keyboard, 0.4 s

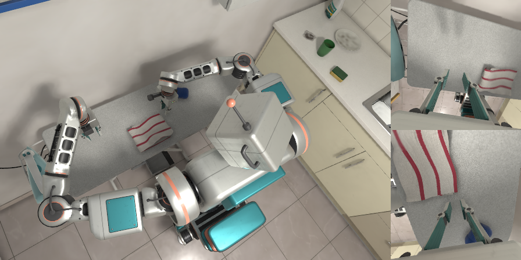R 44 1217 666, 0 100 0, -62 0 79, 27. L -268 1111 448, 7 100 5, 83 -9 55, 41. Camera 2141, 15 90 41, 99 -17 0

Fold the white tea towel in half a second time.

R> a9 f18 s4
